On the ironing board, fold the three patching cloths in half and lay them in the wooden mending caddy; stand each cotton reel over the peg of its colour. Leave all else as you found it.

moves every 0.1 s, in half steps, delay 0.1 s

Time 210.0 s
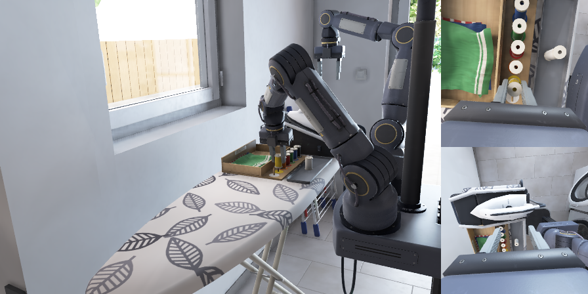C515 R616536645500600500586500450060e668500591 L555603589513596523586500449027e550512505

L499512498
L501512497
L501510497
L501510497
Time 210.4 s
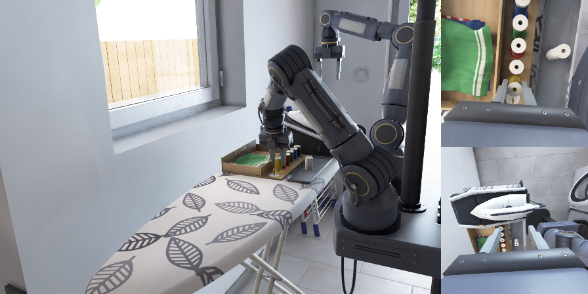C515 R616536645500600500586500450060e668500591 L555606589513596523586500449027e550512506

L501510497
L501508497
hold
L501498497
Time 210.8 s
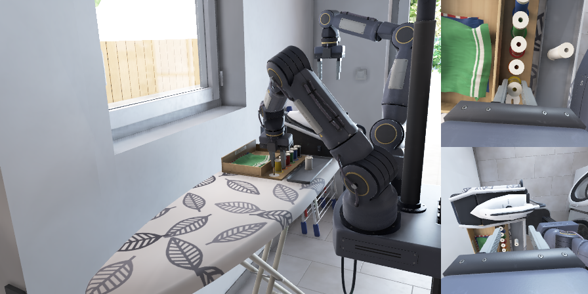C515 R616536645500600500586500450060e668500591 L555608589513596523586501449027e549513507

hold
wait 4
L499498498499500498514
hold
L501498497
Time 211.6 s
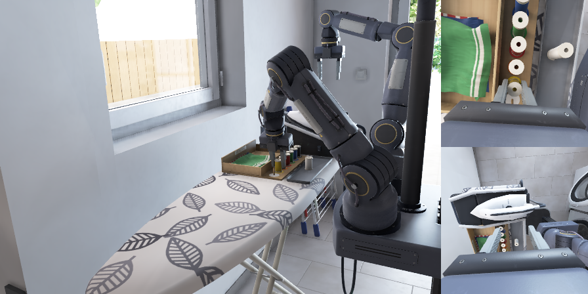C515 R616536645500600500586500450060e668500591 L555607589513596523586500449027e549513507

L501496497
L501486497
L501476497
L501462497
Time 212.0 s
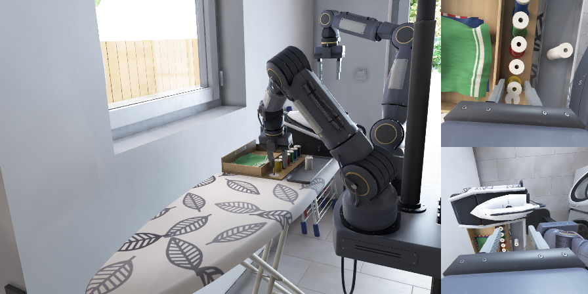C515 R616536645500600500586500450060e668500591 L555607589514596522586499449041e549513507

L501454497
L502466499
L501486497
hold
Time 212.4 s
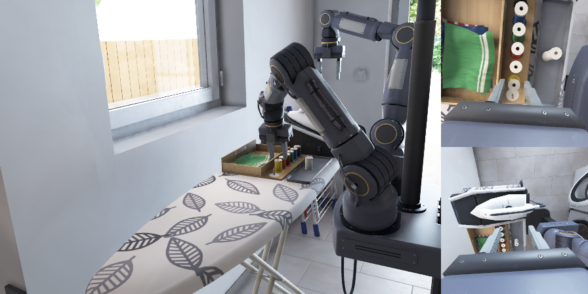C515 R616536645500600500586500450060e668500591 L555599589514596523586500449041e551511504

hold
L518484501
L537468506
L558464510
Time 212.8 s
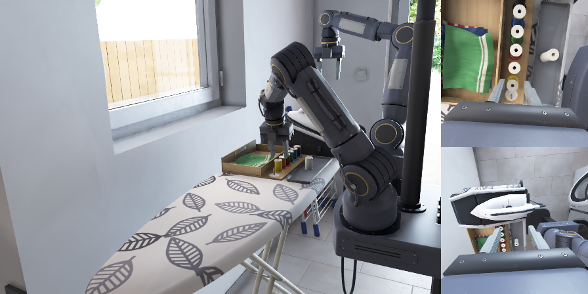C515 R616536645500600500586500450060e668500591 L557597590514596522586499449041e552510504

L574472512
L586484514498500501500
L589496515
L581516512
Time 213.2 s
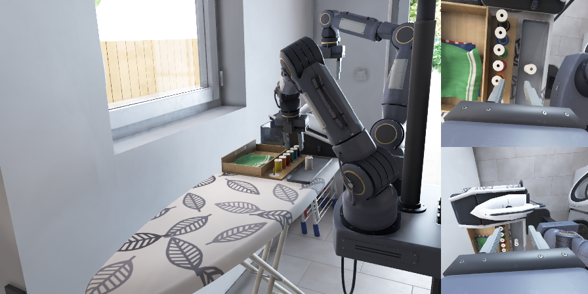C515 R616536645500600500586500450060e668500591 L572592593513597522586500449041e558507506

L567534511
L544550506
L520556502
L506550498
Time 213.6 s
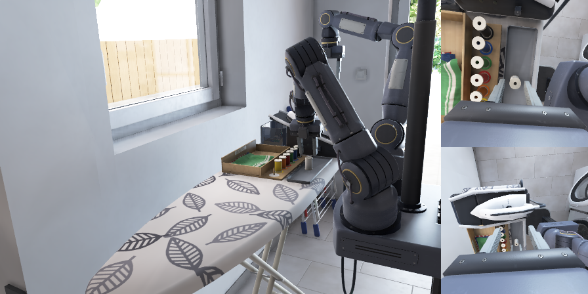C515 R616536646500600500586500450060e668500591 L584600595513597521586499449041e562508513

L501540497
L500528496
L500520496
L501510497501500502500
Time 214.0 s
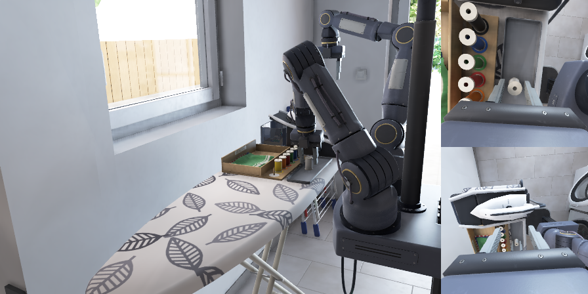C515 R616536645500600500586500450060e668500591 L584608595513597522586499449041e561510517

hold
L501498497
hold
L501498497500500500497
L501498497
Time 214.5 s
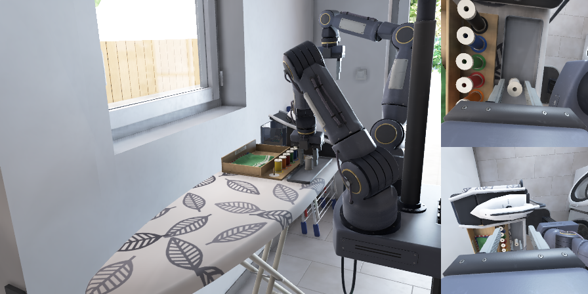C515 R616536645500600500586500450060e668500591 L584609595513597522586500449041e561510518

hold
L499498498502500499497
hold
L501500497500500500497
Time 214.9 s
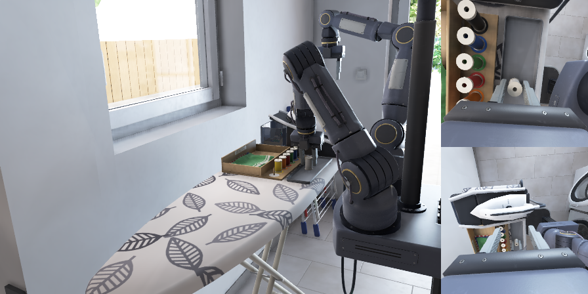C515 R616536645500600500586500450060e668500591 L584609595513597522586500449035e561510518

hold
L501498497500500500497
hold
L500498496500500500497
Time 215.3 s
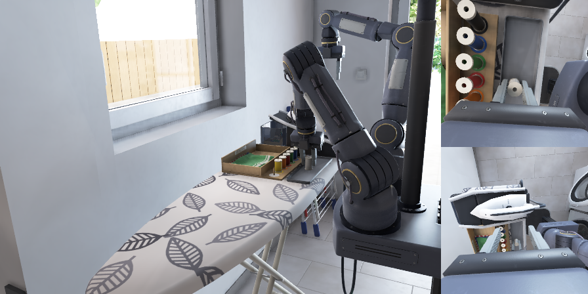C515 R616536645500600500586500450060e668500591 L584609595513597522586500449029e561510518

hold
L501500497500500500497
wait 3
L501500497500500500497
hold
hold
L501488497
L499476498
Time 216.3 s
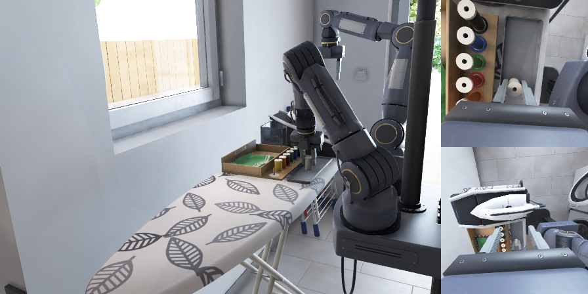C515 R616536645500600500586500450060e668500591 L584609595513597522586500449027e561510518

L499460498
L496450495
L488442492
L475444487
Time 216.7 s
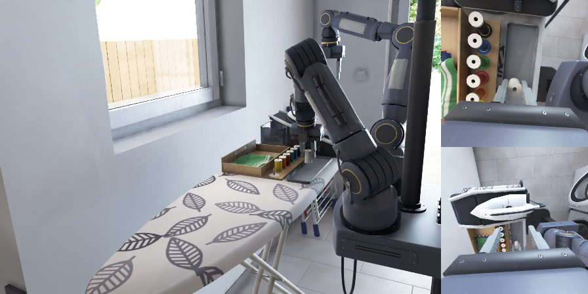C515 R616536645500600500586500450060e668500591 L584601595513597522586500449027e562508514

L457448481
L446458475
L436470471
L432482468
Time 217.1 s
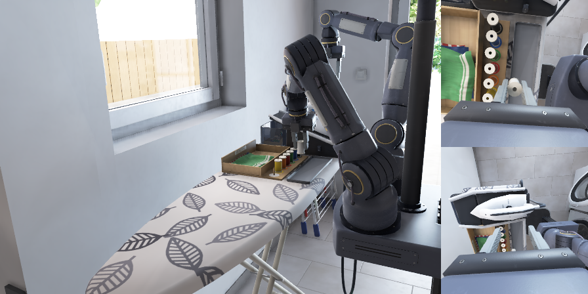C515 R616536645500600500586500450060e668500591 L575591591513597522586500449027e560506506

L430494467
L430502468
L435512469
L440520471
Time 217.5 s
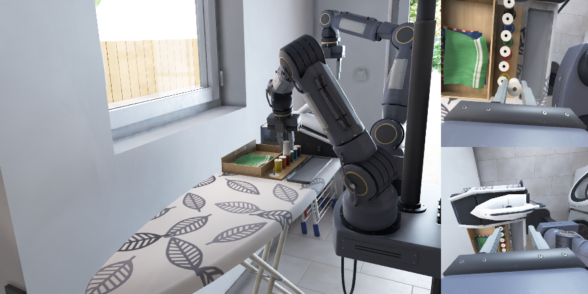C515 R616536645500600500586500449060e668500591 L560590585513597522586500449027e556506499

L449526476
L460530482
L478528488
L490526491
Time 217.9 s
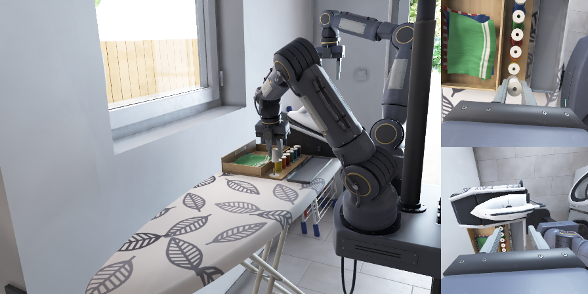C515 R616536645500600500586500450060e668500591 L550596581513597522586500449027e552508496

hold
L499504498
hold
hold
L501500497
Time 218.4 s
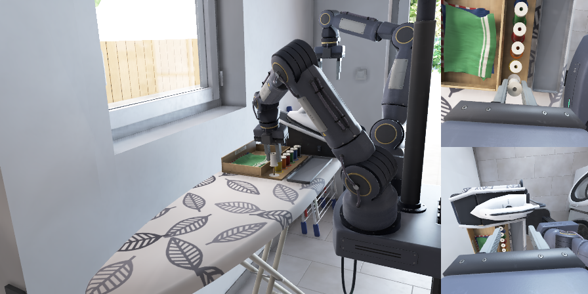C515 R616536645500600500586500450060e668500591 L550599580513597522586500449027e551509497

L501504497503500501500
L499508498
L499510498
L502512499
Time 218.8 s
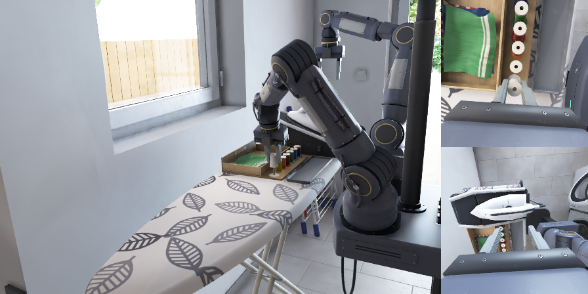C515 R616536645500600500586500450060e668500591 L549600580513597523586501449027e551509497

L502512499
L501510497
L501510497
L501510497
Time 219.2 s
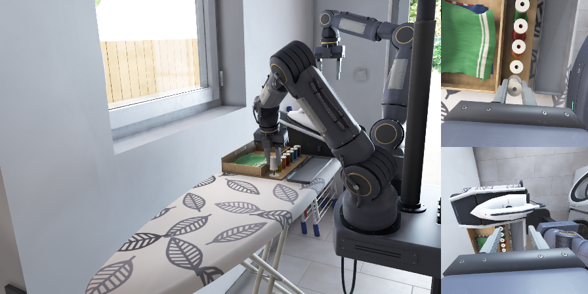C515 R616536645500600500586500450060e668500591 L549602580513597523586501449027e550510498

L501512497
L501510497
L501510497
L502510499
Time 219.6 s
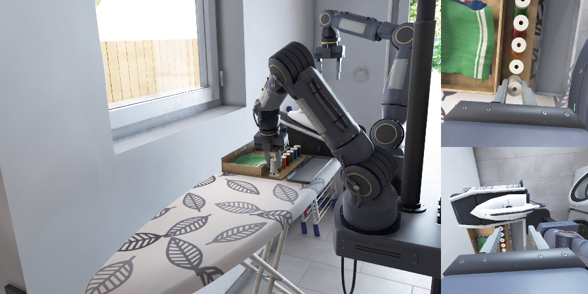C515 R616536645500600500586500450060e668500591 L549605580513597523586501449027e550510498

L501512497
L501512497
L501510497
L501506497
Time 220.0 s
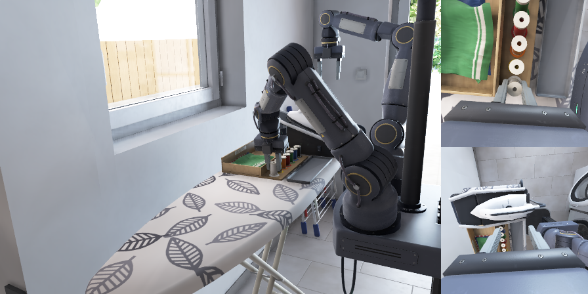C515 R616536645500600500586500450060e668500591 L550607580513597523586501449027e549511499

L499502498
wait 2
L501502497500500500514
L501502497499500498500
L501500497
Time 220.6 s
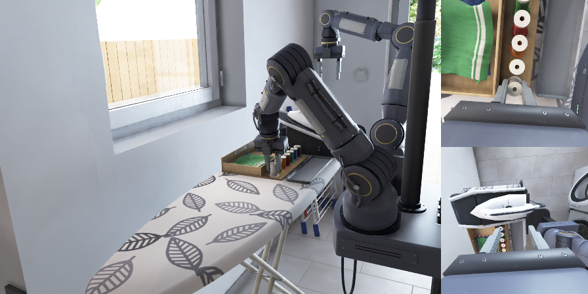C515 R616536645500600500586500450060e668500591 L549608580513597523586500449027e549511500

L501498497
L501488497
L501476497
L502460499
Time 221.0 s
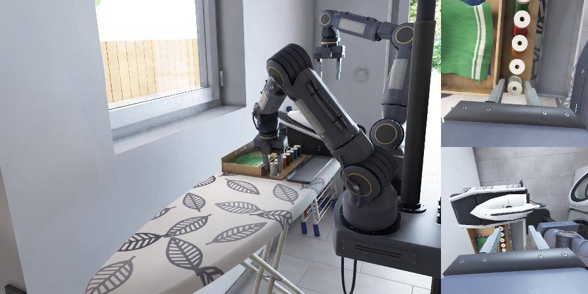C515 R616536645500600500586500450060e668500591 L549607580514597522586500449041e548511500

L504448498500500500511
L505422496
L509404490500500500512
L515398483
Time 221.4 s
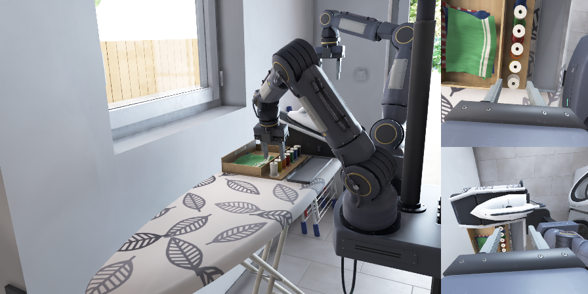C515 R616536645500600500586500450060e668500591 L550594580514597522586500449059e551509496

L521406478500500500511
L527414476
L527422476500500500512
L529430475
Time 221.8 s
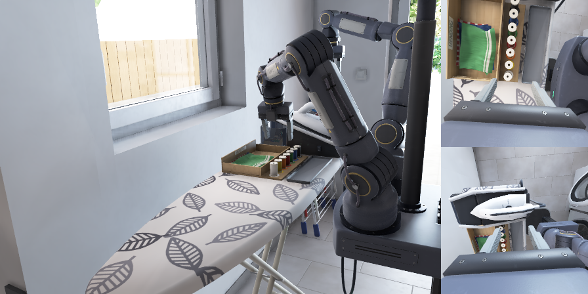C515 R616536645500600500586500450060e668500591 L554576576513597522586500449082e558504488

L526440474500500500511
L525446477
L521454478500500500512
L516466482
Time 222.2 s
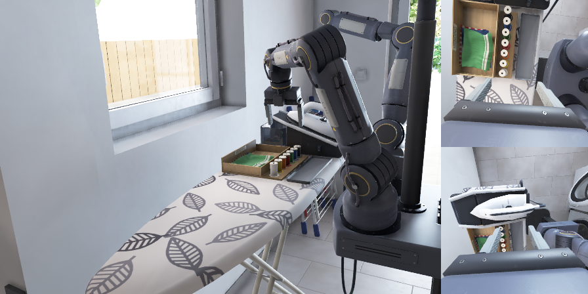C515 R616536645500600500586500450060e668500591 L559564571513597523586500449105e564501482

L512476488
L508486492
hold
hold
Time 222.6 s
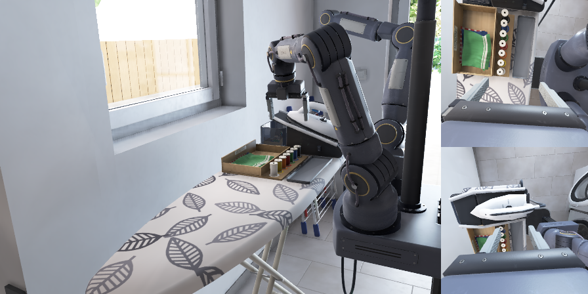C515 R616536645500600500586500450060e668500591 L561559570513597522586500449110e566500479

hold
hold
hold
hold
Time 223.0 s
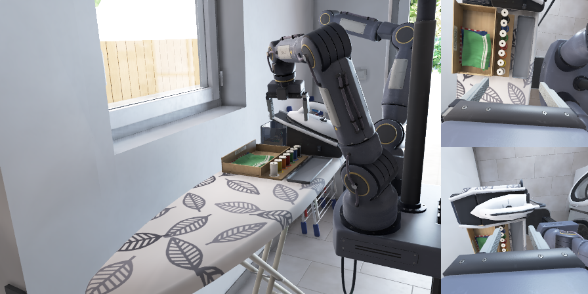C515 R616536645500600500586500450060e668500591 L561559570513597522586500449110e566500479

hold
hold
hold
hold
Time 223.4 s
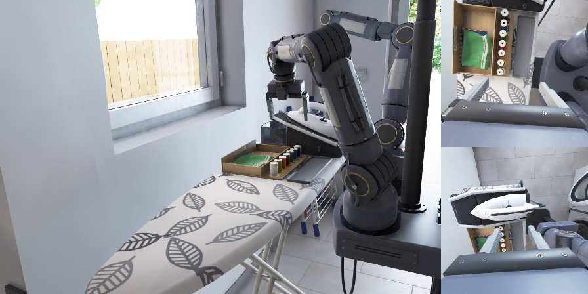C515 R616536645500600500586500450060e668500591 L561559570513597522586500449110e566500479

done
